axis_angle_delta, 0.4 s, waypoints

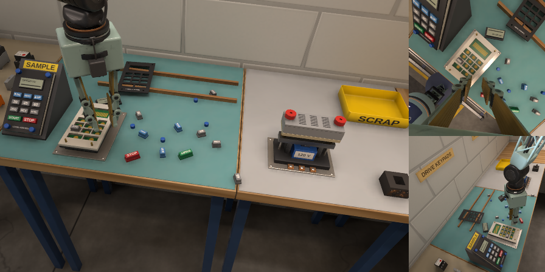R 563 -147 96, 0 2 -100, 55 -84 -1, 33. Camera -35 -448 669, 71 5 -70, 13 -99 6

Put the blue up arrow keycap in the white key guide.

position: -0.3 -6.5 -0.1; rotation: -0.04 -0.01 1.00 31.7
